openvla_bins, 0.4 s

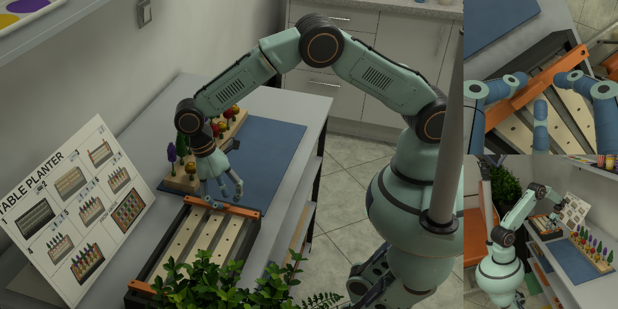R -13 115 1335, 35 82 45, 15 43 -89, 34, tips 0 -26 147, 22 13 146, -22 12 146. Base. Camera 981, 0 -81 -59

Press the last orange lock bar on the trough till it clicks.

130 130 143 128 128 128 63 128 128 128 128 128 128 128 128 128 128 128 128
